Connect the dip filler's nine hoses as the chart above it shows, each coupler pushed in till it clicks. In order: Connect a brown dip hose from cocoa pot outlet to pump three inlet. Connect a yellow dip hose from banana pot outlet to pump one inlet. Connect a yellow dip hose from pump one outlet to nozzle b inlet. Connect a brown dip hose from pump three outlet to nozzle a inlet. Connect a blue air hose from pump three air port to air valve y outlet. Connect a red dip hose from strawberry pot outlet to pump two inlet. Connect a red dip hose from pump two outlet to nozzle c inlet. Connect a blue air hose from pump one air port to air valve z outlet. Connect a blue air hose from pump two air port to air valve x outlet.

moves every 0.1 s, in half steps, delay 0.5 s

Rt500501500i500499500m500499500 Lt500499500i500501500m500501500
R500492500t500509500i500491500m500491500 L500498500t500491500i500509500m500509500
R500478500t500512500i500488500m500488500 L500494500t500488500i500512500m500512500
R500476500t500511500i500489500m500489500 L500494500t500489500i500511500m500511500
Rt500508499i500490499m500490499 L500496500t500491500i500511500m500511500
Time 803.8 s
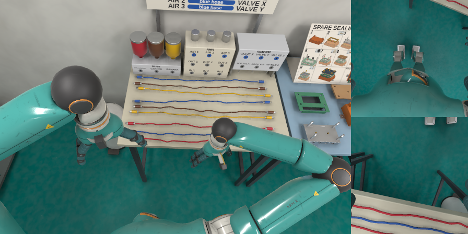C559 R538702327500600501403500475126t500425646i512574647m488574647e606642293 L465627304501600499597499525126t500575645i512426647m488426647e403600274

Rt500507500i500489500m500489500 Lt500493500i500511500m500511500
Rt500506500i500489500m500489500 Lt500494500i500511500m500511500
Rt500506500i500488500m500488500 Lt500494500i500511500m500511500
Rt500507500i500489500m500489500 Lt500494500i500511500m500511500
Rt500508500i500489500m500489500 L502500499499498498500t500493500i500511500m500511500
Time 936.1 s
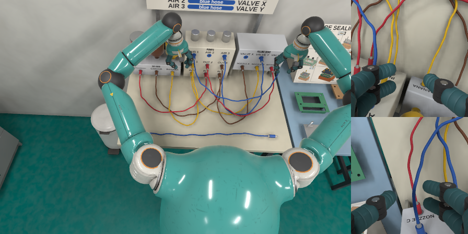C559 R626687424502600506404500527031t500475646i512524647m488524647e659652358 L508688427516598507404517479032t500525645i512476647m488476646e444657379

R492516444498538501500 L448520444494462502500
R490518445498538501500 L448522444493462505500
R490526448498538501500 L448528448493462505500
R492536451498538501500 L449536453494462502500
R492546454498538501500 L450546457494460502500
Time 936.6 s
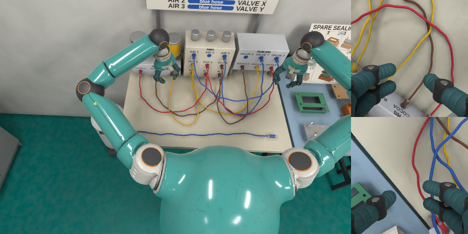C559 R624691409502600505419499559031t500475646i512524647m488524647e666651349 L494692412511599509417514446032t500525645i512476647m488476646e428657367

R490552458498538501500 L449554460495462503500
R490558463498538501500 L449558463495462503500
R492560464498538501500 L448560466495462503500
R490560463500538500500 L448562466495462503500
R490560463500538500500 L449562463497462502500
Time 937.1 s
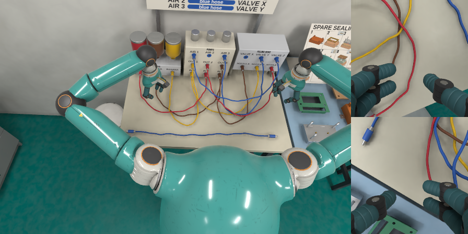C559 R621699393503600503448499585031t500475646i512524647m488524647e672651338 L478700396505600507444508417032t500525645i512476647m488476646e414656349

R492558464500536503500 L450558464497462502500
R493554466500534503500 L454554467497466502500
R495538476500524500500 L468538476497476502500
R497516490500512500500 L486516490
hold
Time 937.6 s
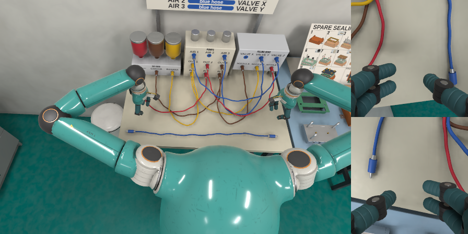C559 R619713384503600502477499597031t500475646i512524647m488524647e674653334 L466714387500600504473504404032t500525645i512476647m488476646e408655337

R500500500
hold
L500500500 B495500500
B483502500
B473503500
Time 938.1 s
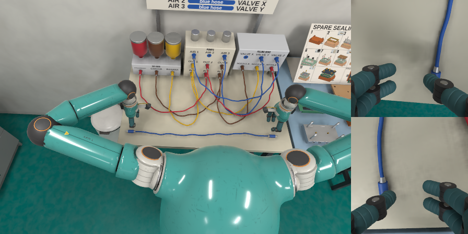C559 R617724377503600501502499600031t500475646i512524647m488524647e675654332 L456726379497600501498501400032t500525645i512476647m488476646e406652327

B473503500
B483501500
hold
hold
hold
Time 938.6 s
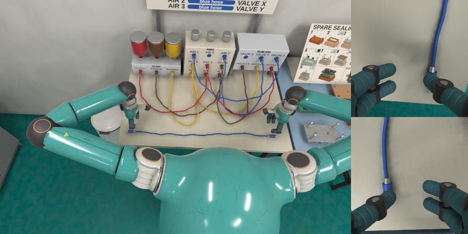C559 R617725373502600500502499600031t500475646i512524647m488524647e675654329 L456726376497600501498501400032t500525645i512476647m488476646e405652325

hold
hold
hold
hold
R500528503500502500500t500505500i500495500m500495500 L498528501t500496500i500505500m500505500
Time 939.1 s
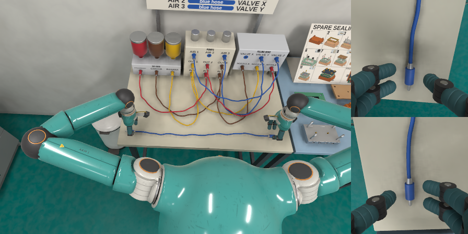C559 R616725367502600501502499600031t500475646i512524647m488524647e674654322 L456726370497600501498501400032t500525645i512476647m488476646e405652317

R498552501500504500500 L497552500
R498552501t500505500i500495500m500495500 L499552498499502498500t500496500i500505500
R500534503500502500500t500501500i500499500m500499500 L501534502t500496500i500504500m500504500
R500516500t500507498i500495499m500495499 L500516500t500496499i500504499m500503499
Rt500513495i500491497m500491497 L500514500t500488496i500509497m500509497
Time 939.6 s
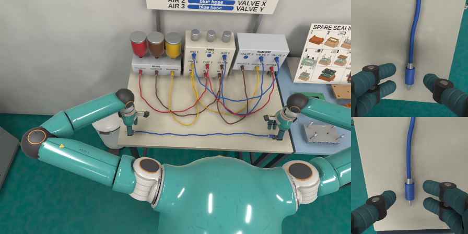C559 R616726367503600501503499600030t500476646i512523647m488523647e674655322 L455728369497600501498501400031t500525645i512477647m488477646e405652318

Rt500519492i500485495m500486495 Lt500481493i500515495m500514495
R502510499m500488496 Lt500481493i500514495m500514495
Rt500508497i500493498m500492498 Lt500488496m500510497
Rt500512495i500491497m500489497 Lt500487495i500510497m500511497
R500506497t500513494i500490496m500488496 Lm500512496
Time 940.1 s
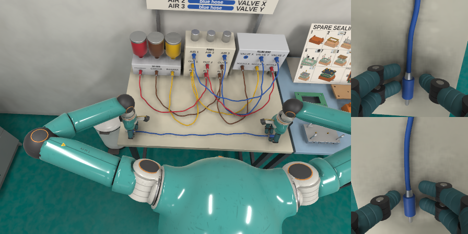C559 R616733367502600501504498600015t500485644i512517645m488516646e674658324 L455734369498600501497500400018t500519644i512483646m488484646e404655319

R499488498t500514494i500489496m500487496 L502490499t500487494i500511496
R496464498497498500500 L506466498
R490438507500490500500 L521440505501508502500t500486494i500512496m500513495
R485426510500482500500i500488496m500486495 L536424509503518500500
R484426516500474500500 L547424513502526499500
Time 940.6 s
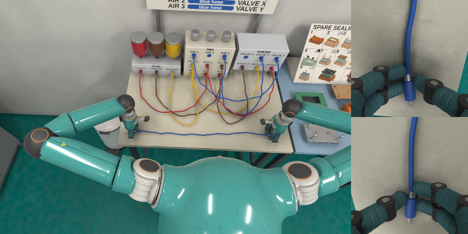C559 R616734367503600502504498600007t500489642i512512644m488514645e674658324 L455735369498600501497501400007t500512642i512489644m488487645e404655319

R482430520500466500500 L554426518502532499500
R481432521499464498500t500515493i500487495 L557430518502536499500t500485493i500513494m500514494
R482432520499464498500 L559430517502536499500
R483434522500464500500t500509496i500492497m500490497e484484526 L557432518500534497500e530500560
R483434522500464500500t500510496 L557432518503534498500
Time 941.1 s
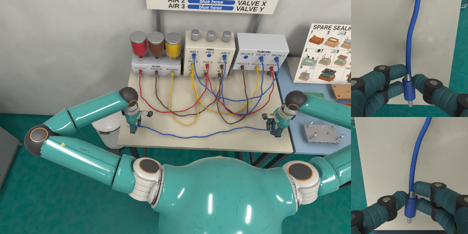C559 R613718369503600502492499600006t500489643i512512645m488514646e673655325 L462720371498600502486502401007t500512643i512489645m488487645e406654322

R482434520500464500500 L557432518503534498500t500486494i500512495m500514495
R481434521500464500500 L560432519502536499500t500491497i500508497m500510497
R482434523500464500500 L558432520502534499500
R482436520500466500500 L557432518503534498500t500490496e546478551
R489458513500478500500 L537454510502524499500i500509496m500511496e531476530
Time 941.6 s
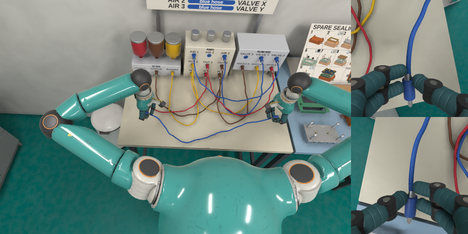C559 R609702374502600502463499593007t500489643i512512645m488514646e670652331 L476703376501600504458504409007t500511643i512489645m488487645e410655335

R495484503 L515482504
Rt500512495i500490496m500488495
R500500500502500499500
hold
R500500500500500500500
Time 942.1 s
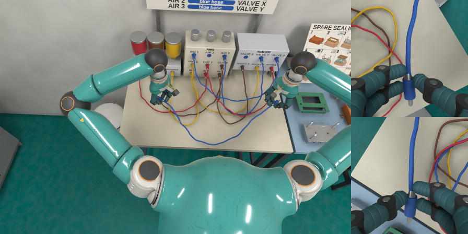C559 R604685379502600503435499576007t500489643i512512645m488514646e664649339 L491685381504600506432507427007t500512644i512488646m488487646e422652351

R500500500 B504500500
B516499500
B531498500
L500504510499500498500 B541498499
B541498499
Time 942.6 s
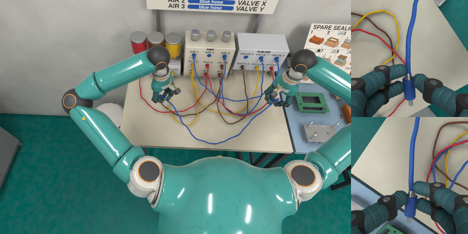C559 R604684380502600503434499575007t500489644i512512646m488514646e663649341 L492684381504600506430507428007t500512644i512489646m488487646e424651353

B530499500
hold
hold
hold
hold
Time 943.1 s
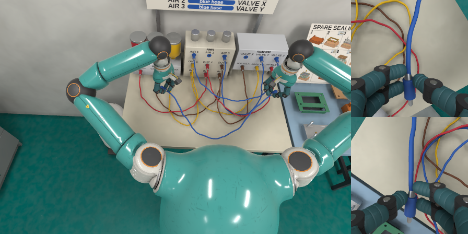C559 R605684393502600503434499575007t500489644i512512646m488514646e664649351 L493684395505600506430507429007t500512644i512489646m488487646e425651364

hold
hold
hold
hold
R495502513500490500500 L520502515500508500500
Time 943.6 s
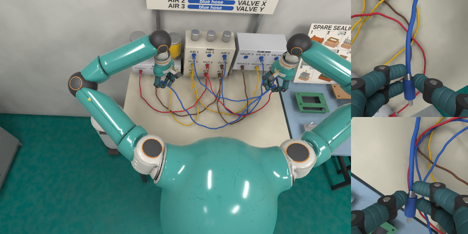C559 R605684397502600503434499575007t500489644i512512646m488514646e664649359 L493683399505600506430508429007t500512644i512489646m488487646e425651371

R488504531500480500500 L542504531502518499500e535494532
R484506543500472500500 L561504545502528499500e549490541
R482504550500468500500e474500533 L570502550503532498500t500488495i500510496m500512496e561494547
R480506554500464500500e470496534 L577504553503534498500t500487494i500511495m500512495
R479504557502464499500e470498534 L580504556503536498500t500485493i500513495m500514494
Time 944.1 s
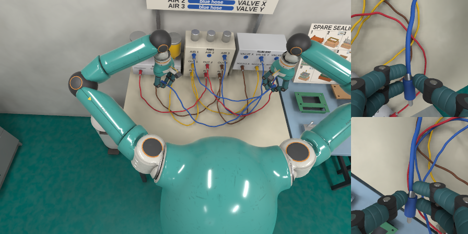C559 R605684399502600503432499574007t500489644i512512646m488514646e664649360 L495684401505600506429507430007t500512644i512489646m488487646e426651372

R479506557502464499500e469506532 L580506556504536499500t500483492i500514494m500516493
R479504557503462500500e469496529 L580506556506536498500
R478506555500462500500e467492529 L580504556505536497500
R478504555502464499500t500514494i500488496m500486495e463498531 L580504556505536497500i500514494
R479512557502464499500t500515493i500488495e467506529 L575512557503536498500
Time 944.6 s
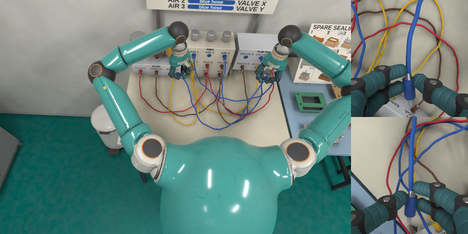C559 R600685412501600503414500550007t500489644i512512646m488514646e656649369 L513685414508600505412509454007t500512644i512489646m488487646e443651385

R482514557503464500500t500517492i500486494m500484494 L570516556505534497500
R486522549501466502500 L554526552506532498500
R491532543500470500500m500483493 L537538545504528499500
R494530536502476499500t500515493i500487495m500485494 L521536536503522498500
R495524528502482499500t500511495i500490496m500488495 L513530528503516498500
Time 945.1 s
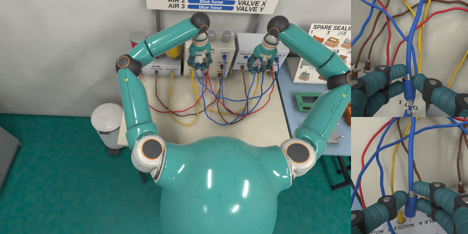C559 R594687428501600504402500518006t500490644i512512646m488514646e647649377 L534687430511599504402512486006t500511644i512489646m488487646e465653394

R498514514 L506518515502510499500
hold
hold
hold
R499498516498494501500t500513494i500489495m500487495 L498500511500504500500t500481491i500516493m500518493
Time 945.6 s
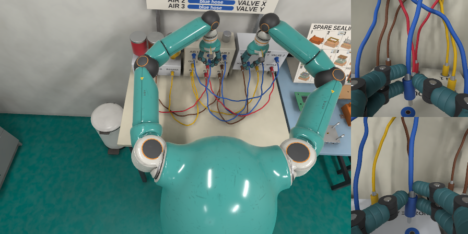C559 R591694439500600504400500493006t500490644i512512646m488514646e641653383 L544696441514599504401514509006t500511644i512489646m488487646e477657397

R499498530496490501500t500514494i500488495m500486495 L498500521497508500500t500480490i500517492m500519492
R498498528t500514493m500486494 L498500521497508500500
R501500519 L499500516t500479489i500518492m500520491
R502500513 L499498513
R502500513 L502498513t500485493i500514494m500516494
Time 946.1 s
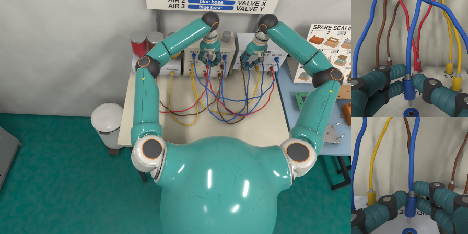C559 R591695439500600505400500492006t500490644i512512646m488514646e640654383 L544696442514599504402514512006t500511644i512489646m488487646e477658397

R500500510 L501500509t500486494i500512495m500514495
Rt500516492i500486494m500484494 Lt500485493i500513494m500515494
Rt500518491i500484493m500483493 Lt500482491i500516493m500517492
Rt500520489i500483492m500481492 Lt500479489i500518492m500519491
R499500506t500523487i500480491m500478490 L500502507t500476487i500520490m500522490
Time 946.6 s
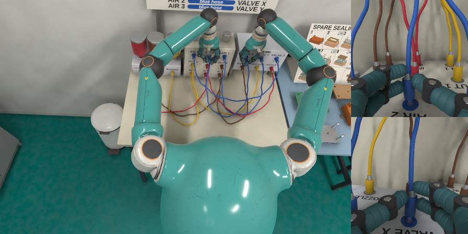C559 R591695445499600502401500488006t500490644i512512646m488514647e635654386 L544696446515599502402514516006t500511644i512489646m488487646e482657397

R500500517503500500500t500525485i500479489m500477489 L500500520503498500500t500474485i500522489m500523488
R501500529i500478489m500476489 L499500530m500524488
R500500527503500500500t500525485 L500502527503500500500
R499500526 L499502526
hold
R500500514 L502502516
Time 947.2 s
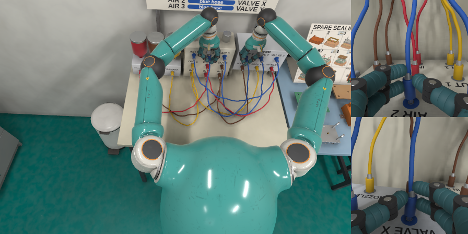C559 R591695446499600502401500488005t500490644i512511646m488514647e634654386 L544696447515599502402514516006t500511644i512489646m488488647e483657397

R500500507 L500502507
R500500497 L499502498
R500500497 L500502497
R500500497500500500500
Rt500522488i500480491m500479490
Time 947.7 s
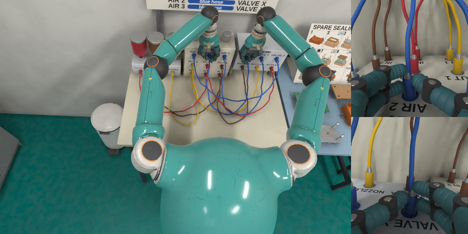C559 R591694448500600503401500488005t500491644i512511646m488513647e632654387 L544696449514599502402513516006t500511644i512489646m488488647e485657397

Rt500517491i500485493m500483492 L500502500t500479489i500518492m500520491
Rt500520489i500483492m500481491 Lt500482491i500515493m500517492
Rt500523487i500480490m500478490
Rt500518490i500484492m500482492 Lt500486493i500512494m500514494
R499498498t500500498i500501498m500499497 L500500500t500502499i500496499m500499498
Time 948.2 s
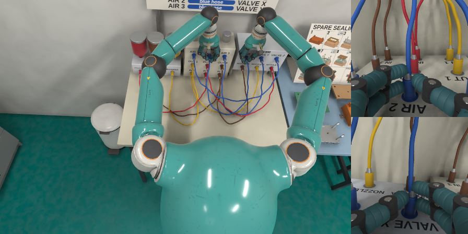C559 R591694448499600504401500488005t500491644i512511646m488513647e634654387 L544696449514599503402514516005t500511644i512490646m488488647e483657397

Rt500479502i500519501m500518500 L500498500t500521501i500481500m500481500
Rt500471502i500520501m500520500 Lt500525502i500478501m500476500
R499488496t500471502i500526501m500525501 L498488494t500526501i500476500m500476500
R500468490t500485500i500515500m500514500 L496468488t500514500i500485500m500487500
R501450477t500495500e507470490 L488450477t500506500i500492500e481468494
R502440462500502500500e516460481 L478440462498498501500t500501500
R503444446499504498500e524458475 L467442447500496503500
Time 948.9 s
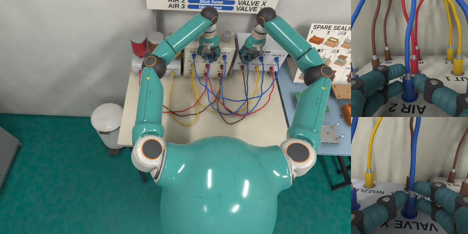C559 R591694448499600504401500488011t500487643i512515646m488516646e634654387 L544696449514599503402514516014t500515644i512485646m488484646e483657397

R504460433497506500500e538470470 L455456434499494506500
R505472425498508501500e544470461 L447466425499492508500e428468482
R506478419498508501500e546466455 L444474422499492508500e424454473
R505480418497508500500e541476458 L445478419497492510500e429454472
R505480420498508501500e536482462 L445476419496492508500e436466469
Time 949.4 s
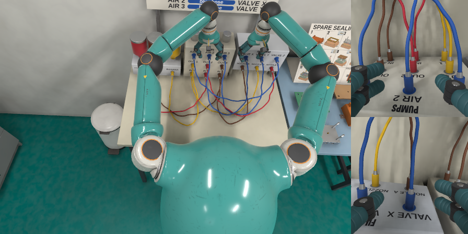C559 R591685443499600504401500488060t500461645i512538647m488538647e635648384 L541687444514599503402513515061t500540645i512462647m488462647e479652396

R505482425498508501500 L447478425496492508500e442470467
R506482429497508500500 L451480432497494507500e450464464
R504484440497506500500 L459482439497494507500e460468467
R502486452500506500500 L467484450499496506500
R501492467 L477492467498496504500
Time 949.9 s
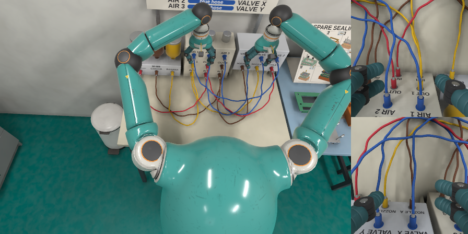C559 R593676423500600504400500495060t500461646i512538647m488538647e646640374 L528677424507600504401507508061t500539645i512462647m488462647e460643390

R502496486
L498498497498500501500
hold
hold
hold
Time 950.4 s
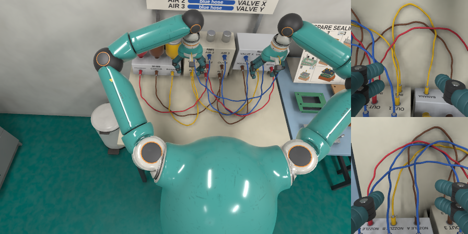C559 R594672405500600504400500501060t500461646i512538647m488538647e654637366 L516672407501600504400501503061t500539645i512462647m488462647e448635382

hold
hold
hold
hold
hold
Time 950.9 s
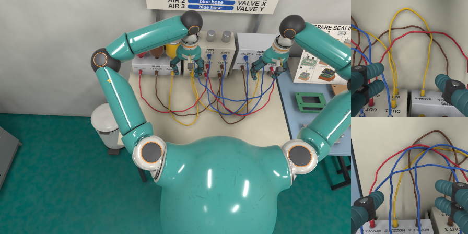C559 R594671404500600503400500502060t500461646i512538647m488538647e655637365 L514671405500600503400500502061t500539645i512462647m488462647e447635381

hold
hold
hold
hold
hold
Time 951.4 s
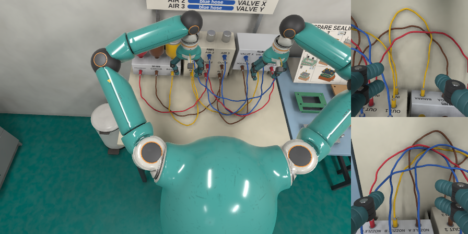C559 R594672404500600503400500502060t500461646i512538647m488538647e654637365 L514672405500600503400500502061t500539645i512462647m488462647e447635381

done
